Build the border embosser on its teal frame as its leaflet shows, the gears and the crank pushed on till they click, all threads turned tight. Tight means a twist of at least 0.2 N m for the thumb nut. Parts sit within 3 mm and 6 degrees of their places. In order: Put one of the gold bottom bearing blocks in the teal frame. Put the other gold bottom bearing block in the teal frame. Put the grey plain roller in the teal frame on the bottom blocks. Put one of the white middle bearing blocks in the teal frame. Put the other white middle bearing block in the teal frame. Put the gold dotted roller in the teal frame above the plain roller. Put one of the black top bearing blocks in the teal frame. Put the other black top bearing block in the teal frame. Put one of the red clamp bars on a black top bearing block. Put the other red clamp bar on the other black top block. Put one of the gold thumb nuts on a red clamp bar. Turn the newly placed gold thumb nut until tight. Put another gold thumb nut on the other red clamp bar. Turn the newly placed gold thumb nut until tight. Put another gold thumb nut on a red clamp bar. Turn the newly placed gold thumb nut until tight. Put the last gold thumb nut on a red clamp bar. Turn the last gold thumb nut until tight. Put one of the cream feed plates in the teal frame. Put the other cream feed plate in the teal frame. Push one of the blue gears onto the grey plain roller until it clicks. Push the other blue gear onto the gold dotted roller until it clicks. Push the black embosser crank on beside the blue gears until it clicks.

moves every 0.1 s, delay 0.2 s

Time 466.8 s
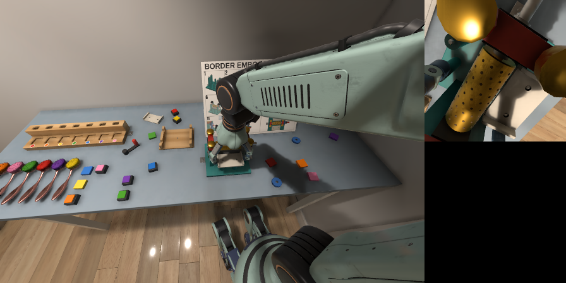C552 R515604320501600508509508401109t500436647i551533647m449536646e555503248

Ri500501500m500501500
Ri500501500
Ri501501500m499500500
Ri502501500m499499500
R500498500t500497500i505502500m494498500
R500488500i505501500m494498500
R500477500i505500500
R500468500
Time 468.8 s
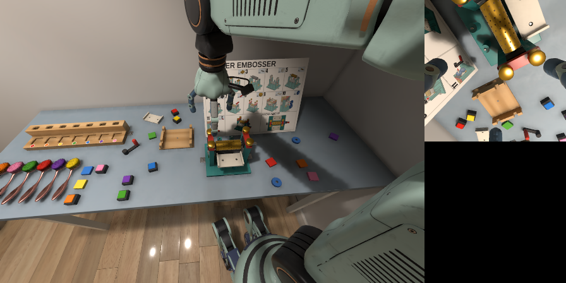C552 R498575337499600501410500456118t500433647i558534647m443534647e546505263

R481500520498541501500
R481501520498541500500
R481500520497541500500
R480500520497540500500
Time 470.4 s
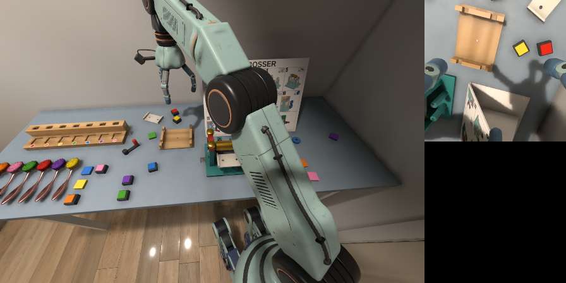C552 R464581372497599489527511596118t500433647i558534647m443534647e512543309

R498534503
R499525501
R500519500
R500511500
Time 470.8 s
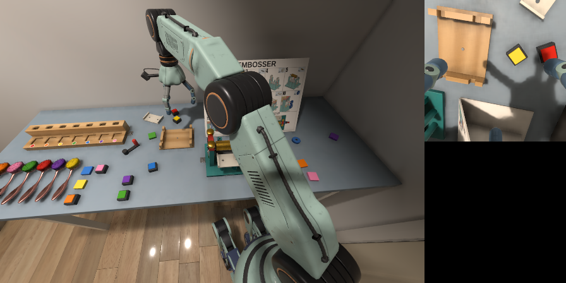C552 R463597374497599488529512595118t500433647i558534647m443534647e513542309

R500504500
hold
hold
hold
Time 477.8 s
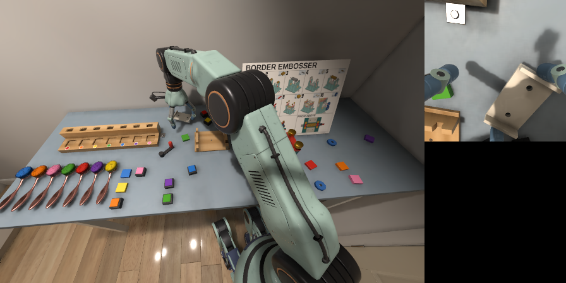C552 R462616373496599489532512594097t500446647i550529646m450529646e513542309

Ri488496500m512496500
Rm512496500
R500498500i487497500
R500490500i486497500m513497500
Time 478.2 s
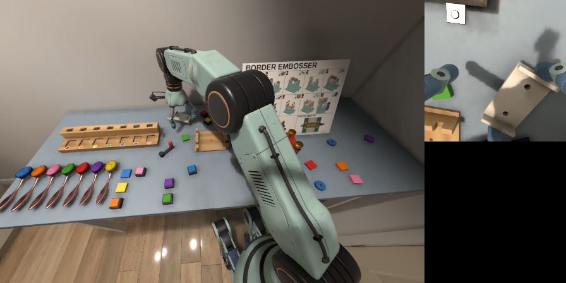C552 R462616373496599488532512594095t500446647i550527646m451527646e513542309

R500479499
R500470499i485497500m514498500
R500463500m515498500
R500454500i485497500
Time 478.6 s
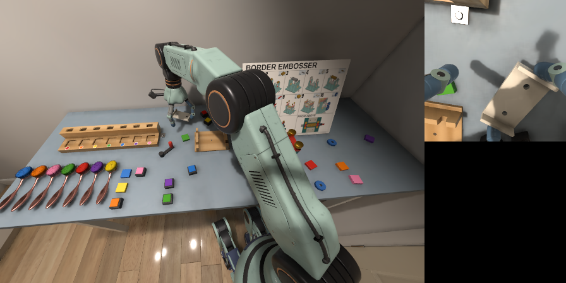C552 R462610373496599489532512594095t500446647i549527646m450526646e514541308

R501448499i484497500m516498500
R504448494m517498499
R509453489499499499500i483498499m517499499
R518469481500494499500m518499499
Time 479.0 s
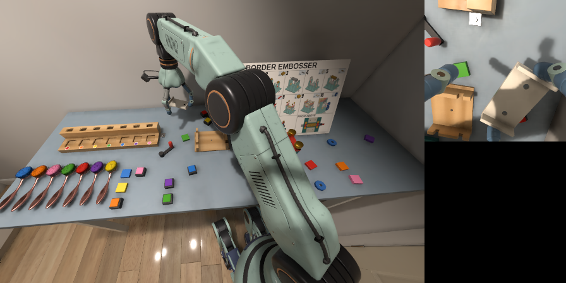C552 R462589373496599489532512594095t500446647i549527647m450526647e513541308

R525487475501489500500
R531495470501486501500i482498499m518498499
R534498469501484500500m519498499
R533500470501483500500i481498498
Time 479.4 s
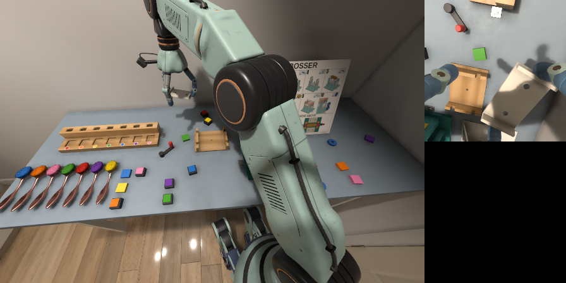C552 R471578364497599489521511597095t500446647i549527647m451527647e522526297

R527500476501485500500m520498498
R520500482500489500500i480498498
R515500487500492499500
R510499491500494499500i479498498m521497498
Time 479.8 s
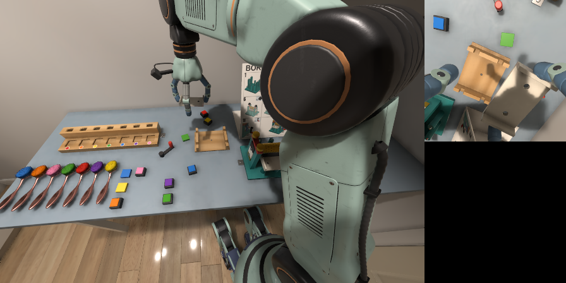C552 R485578352499600491497509600095t500446647i549527647m451527647e533514284

R505499496
Ri478498498
Rm522497498
hold
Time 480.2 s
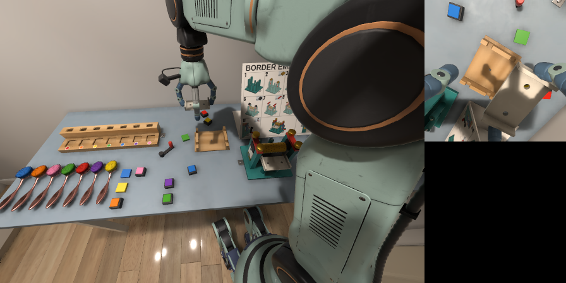C552 R488578349500600491491509599095t500446647i549527647m451527647e534513281

Ri477497497m523497498 B499499500
B497496500
Ri476497497 B493491500
Rm524497497 B489485500
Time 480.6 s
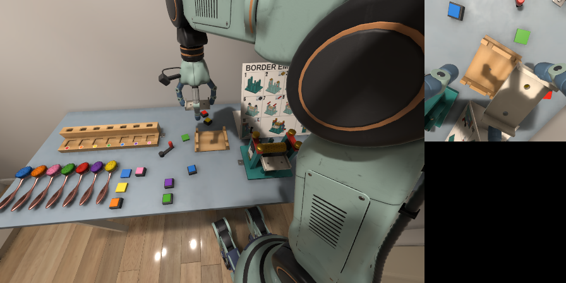C552 R488578349500600491491509599095t500446647i549527646m451527647e535513281

B485480500
Ri475497497m525497497 B482476500
B479473501
Ri474497497m526496497 B477470501
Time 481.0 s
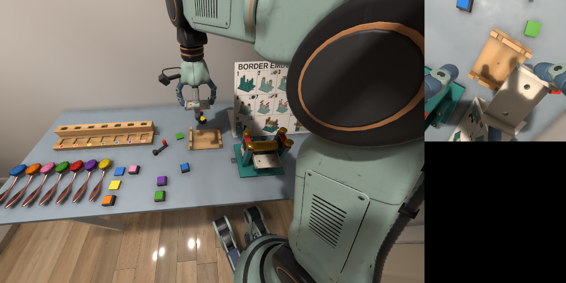C552 R488578349500600491492509599095t500446647i549527646m451528646e534513281

B475466500
Ri473496497 B473464500
Rm527496497 B472463500
B473464500
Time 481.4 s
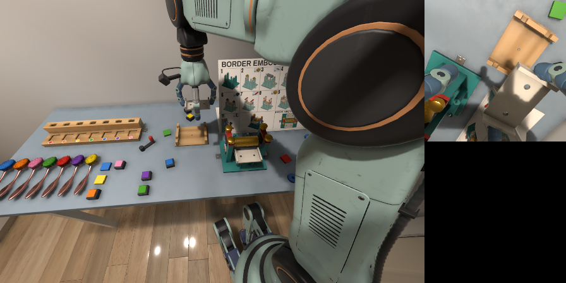C552 R487578349500600491491509599095t500446647i549527646m451527646e532513282

Ri472496497 B473464500
Rm528496496 B473465501
B475468501
Ri471496496m529496496 B478471500
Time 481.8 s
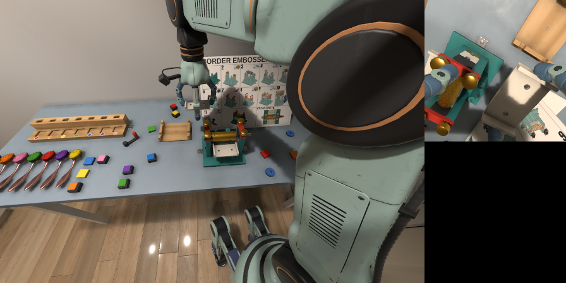C552 R487578349500600491491509599095t500446647i549527646m451527646e532513282

B480474500
Ri470496496 B483477500
Rm530496496 B486481500
B490487500
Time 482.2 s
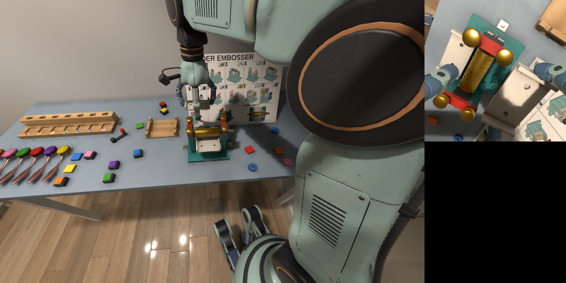C552 R487578349500600491491509599095t500446647i549528646m451527646e533513282

Ri469495496 B494493500
Rm531495495
hold
Ri468495496
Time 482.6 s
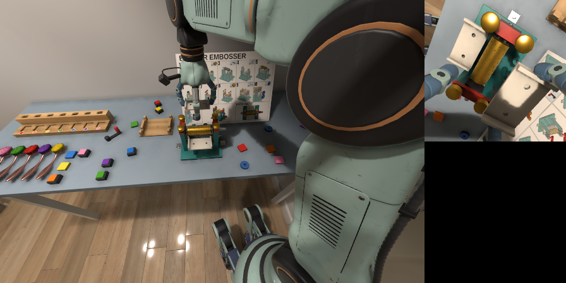C552 R487578349500600491491509599095t500446647i549527646m451527646e534513281

Rm532495495
Ri467495496
hold
Ri467495495m533495495
Ri466495495
hold
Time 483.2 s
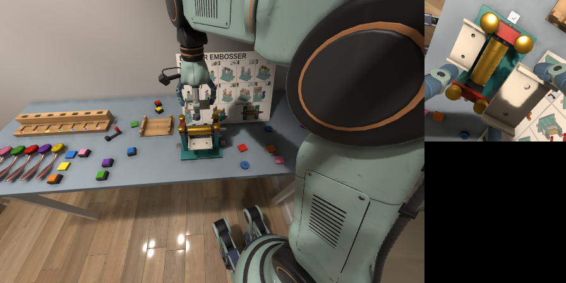C552 R487578349500600491491509599095t500446647i549527647m451527646e534513281

hold
R501506500i465494494m534495494
R502511500
R502512500500500501500
R501509500i464494494m535495494
R500505499
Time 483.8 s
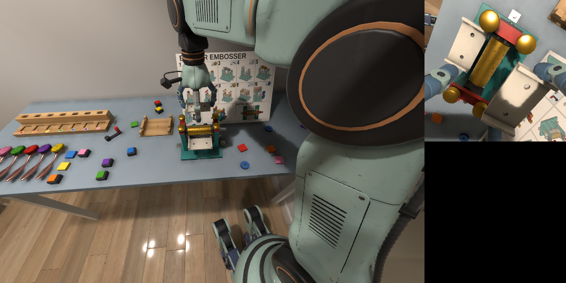C552 R488582349499600491491509599095t500446647i549527647m451527646e535513281

hold
Ri463494493m536495494
hold
R500501501m536494494
R499507501500501499500i462494493m537494494
R499514500m537494493
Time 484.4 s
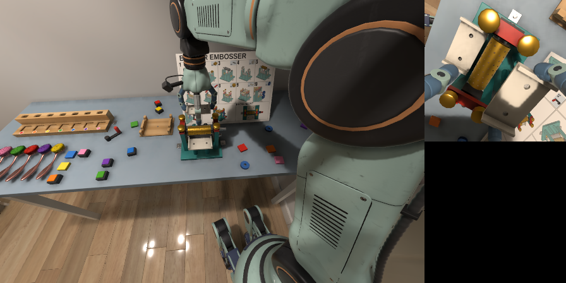C552 R488583349499600491491509599095t500446647i549527646m451527646e535513281

R499519500
R500519500m538494493
R500516500i461494492
R500512500
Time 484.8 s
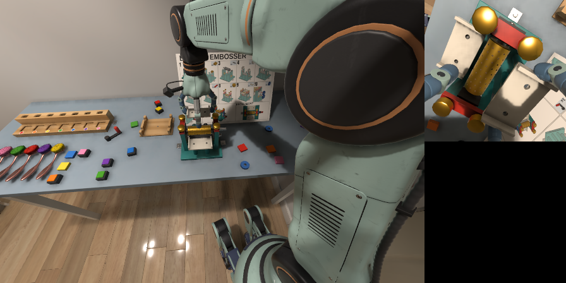C552 R488589349500600491492509599094t500446647i549527646m451527646e534513282

R500509500
R500507500i460493492m539494493
hold
R500501500
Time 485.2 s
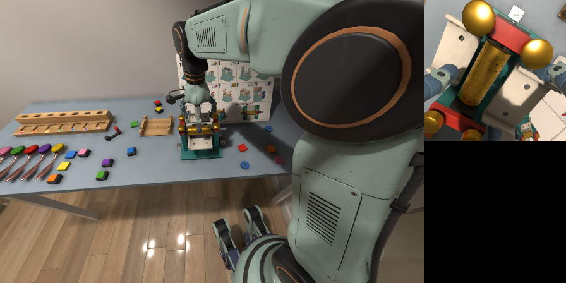C552 R488595349500600491492509599094t500446647i549527646m451527646e533514283

Ri459493491m540494492
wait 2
R500504500499500500500m541494492
R500509499i458493491
R499510500499500500500
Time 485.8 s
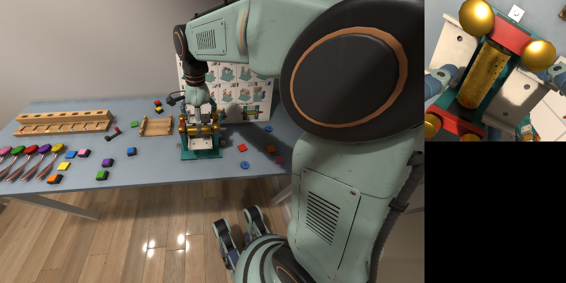C552 R488596349500600490492510599094t500446647i549527646m451527646e533514283

R499509500499500501500
R500507500m542493491
R501506500499500500500i458493490
R500503500i457493490
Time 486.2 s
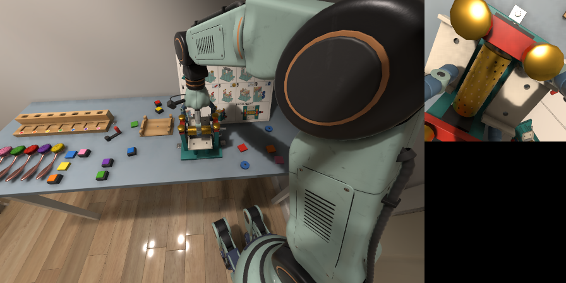C552 R488600349499599489492511599094t500446647i549527646m451527646e533515284

Rm543493491
hold
hold
R501501500503500500500
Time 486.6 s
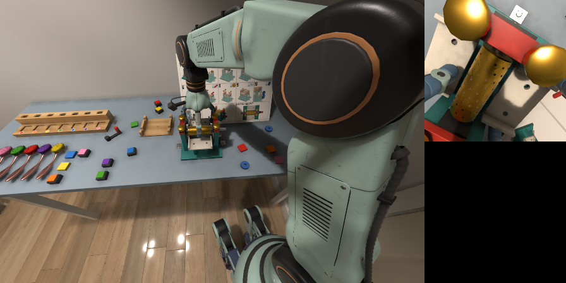C552 R488601349499599488492512599094t500446647i549527646m451527646e532515285

R502503500504500500500i456493490m544493490
R501502499503500500500
hold
Rm545493490
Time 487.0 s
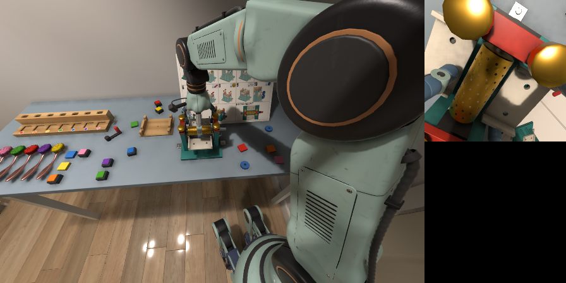C552 R488601349499600492492508599094t500446647i549527646m451527646e533514283

hold
Ri455493490
R500501500
hold
R501502500
R501502500
R500503500
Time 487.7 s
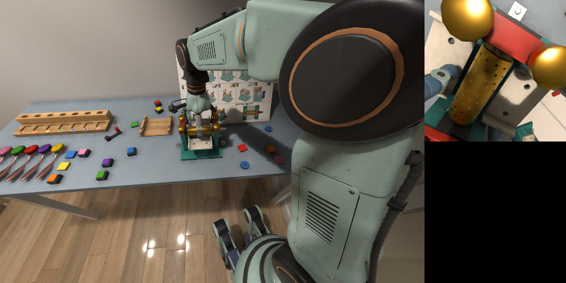C552 R488602349499600492492508599094t500446647i549527646m451527646e533514283

R499504500
R500504500
R500503500
R500502500
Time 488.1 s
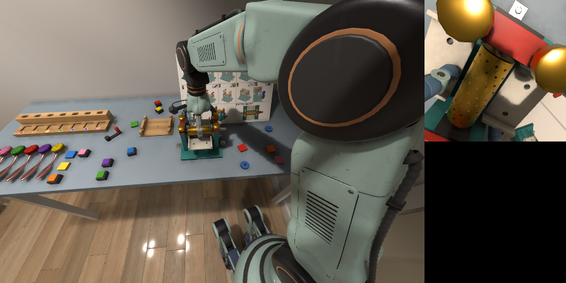C552 R488603349499600492492508599094t500446647i549527646m452527646e533514283

Rm545494489
Ri455494489
hold
R500502500500499500500t500493500i459497493m541498493
Rt500490500i462500495m538500495
Ri464500496m536501496
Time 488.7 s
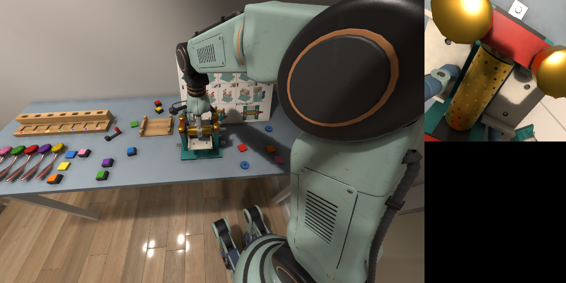C552 R488604349500600493492507599097t500443647i549528647m451527646e533514283

Ri464500496m535501496
R500502501i466500496m534501497
Ri467500496m533501497
Ri468500496m532502497
Ri469500497m531502497
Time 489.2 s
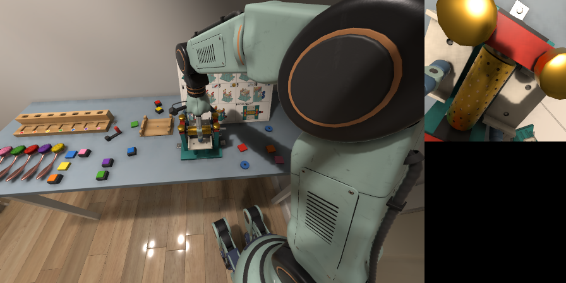C552 R488603349500600493492507599103t500436647i549531647m451530647e533514283

Ri471500497m530502497
Ri472501498m528503498
Ri473501498m527503498
Ri474501498m526504498
Ri475501498m524504499
Ri477501498m523504499
Ri478501498m522504499
Ri479502499m521505499
Ri480502499m519505499
Ri482502499m518505499
Ri483502499m517505499
Ri484502499m516506499
Ri485503499m514506499
Ri486503499m513506499
Ri487503499m512505499
Ri489503500m511505500
Ri490503500m510505500
Ri491503500m509505500
Ri492503500m508504500
Ri493503500m507504500
Ri494503500m506504500
Ri495504500m505504500
Ri496504500m504503500
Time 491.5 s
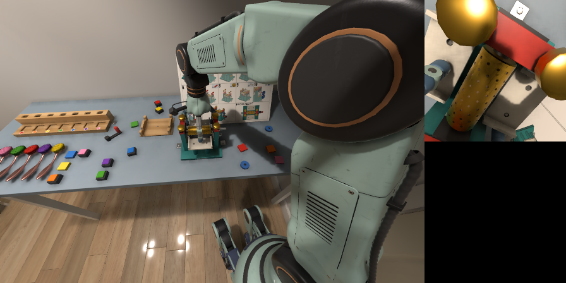C552 R488604349499600493492507599107t500436647i550533647m450535647e533514283

Ri497503500m503503500
Ri498502500
Ri499502500m502502500
Ri500502500
Ri501501500m501501499
R500499500m500501499
R500491500i501500500m499501499
R500483500i502500500m499500500
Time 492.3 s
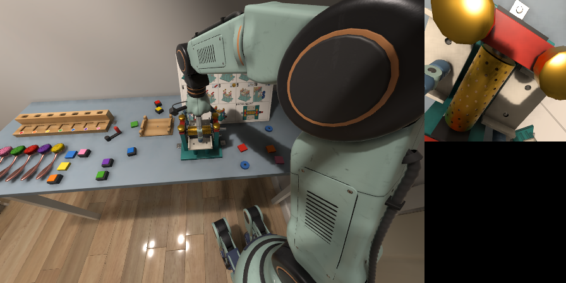C552 R488604349500600493492507599109t500436647i552534647m449536647e533514283

R500478500i502499500m497497500
R500478500i503498500m496496501
R500482500
R500486500m498498500
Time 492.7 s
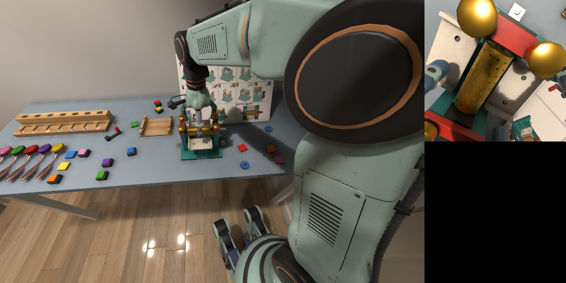C552 R488595349499600493492507599111t500436647i554533647m447534646e534513281

R500492500
hold
hold
hold
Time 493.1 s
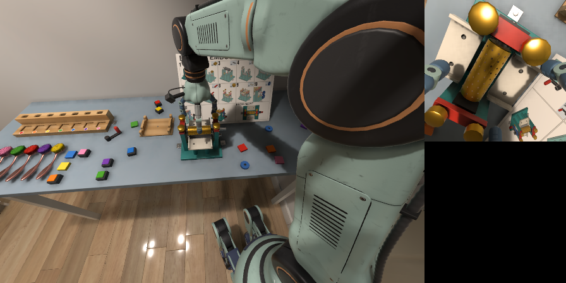C552 R488592349500600493491507599113t500436647i556532647m444532647e535513281

Rt500497500i503501500m497501500
Rt500491501i508504501m492504501
Rt500487501i513507500m488507501
Rt500488501i513507500m488508500
Rt500491499i508505499m492505499
Rt500495499
Rt500497499
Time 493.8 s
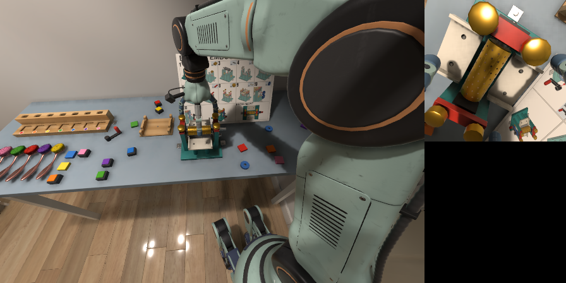C552 R488592349500600493492507599142t500422648i569540647m431540647e534513281

hold
R500498500t500505500i495497500m505497500
R500490500t500513500i490494500m511494500
R502481498i490494500m510494500
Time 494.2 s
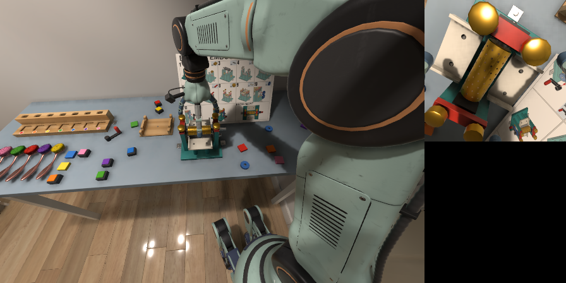C552 R488591349500600493492507599142t500419647i570540647m430540647e535513281

R510477492t500510500i491495500m509494500
R520477486501501500500t500506500i491495500m510494500
R532484478502501500500t500505500i491495500m510494500
R541493471t500505500i491495500m510495500
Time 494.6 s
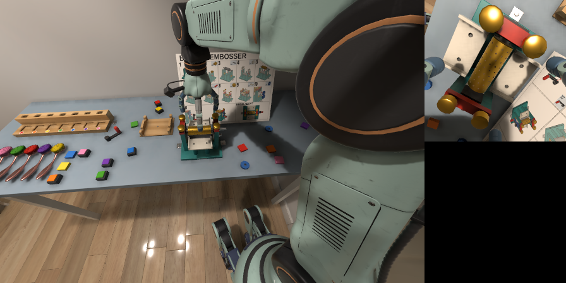C552 R492582346499600494492506599116t500433647i557533647m443532647e538510275

R545498468501500499500t500506500i491495500m510495500
R545500468502500499500t500507500i491494500m510494500
R545500468502500499500t500508499i490494499m510494499
R545501468501500499500t500509500i490494498m510494495
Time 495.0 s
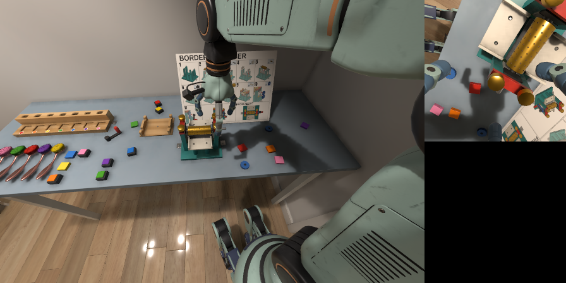C552 R511580333499600497492503600094t500440647i546527647m455526647e549504257

R543509469501500499500t500509500i490494493m510494491
R538519473501500499500t500509500i490494489m511494487
R526533482501500499500t500510496i491495488m504498494
R514546491t500512492i496498494m503498494
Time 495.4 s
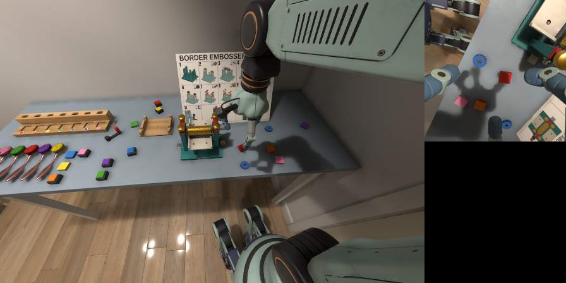C552 R530584320499600500492500600066t500451647i533519641m469518638e553503238

R505550497t500512489i497499496
R501547500t500510492i499500499m501499499
R500539500t500510498i491495495m509495496
R500529500t500496504i500500499m501500500
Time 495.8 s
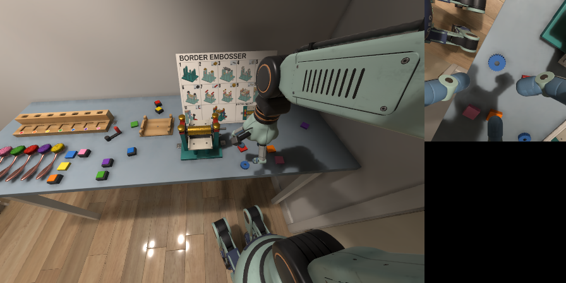C552 R533602317500600500492500600051t500465638i528516633m472516633e551503241

R500522500t500498500m499501500
R500516500t500501495i501500500m499500500
R500508500t500502495i502501501m498501500
Rt500501497
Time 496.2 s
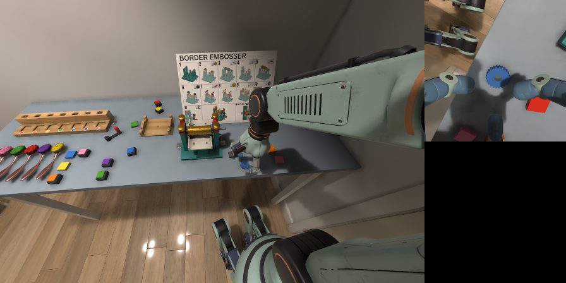C552 R533615317500600500492500600047t500466638i526515632m474515632e550503247

Rt500499499
Rt500500499
R500502501
R499509501
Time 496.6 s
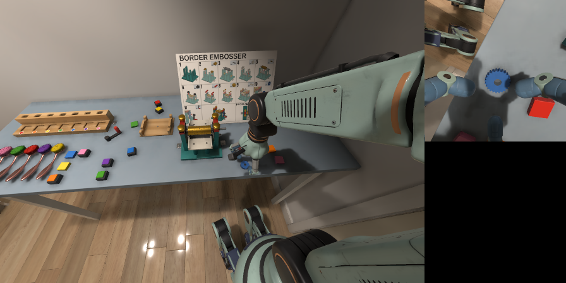C552 R533616317500600500492500600047t500468633i527516632m473516632e550503247

R499516502
R499518502
R499517501
R500513500
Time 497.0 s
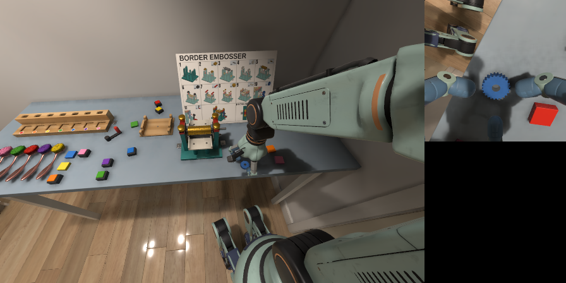C552 R533622318500600500492500600047t500468633i527516632m473516632e548504252

R500509500
R500506500
R500505500
R500503500
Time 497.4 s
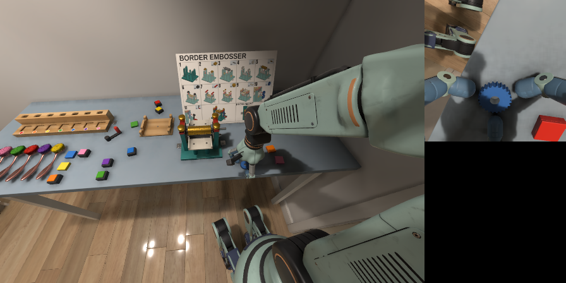C552 R533626318500600500492500600047t500468632i527516632m473516632e548504255

hold
Rt500504501i496498501m504498501
hold
hold
Rt500505500i496498500m504498500
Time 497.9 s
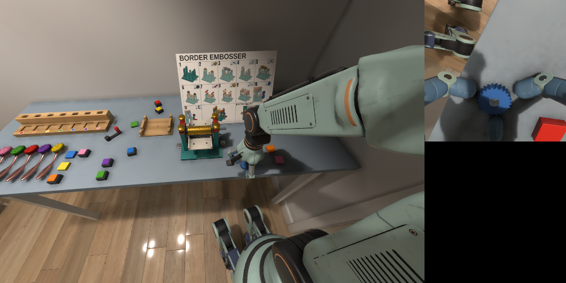C552 R533626318500600500492500600042t500471632i525514632m475514632e548504256

Rt500505500i496498500m504498500
hold
Rt500503501i497498501m504498501
Rt500499501i501500501m503498501
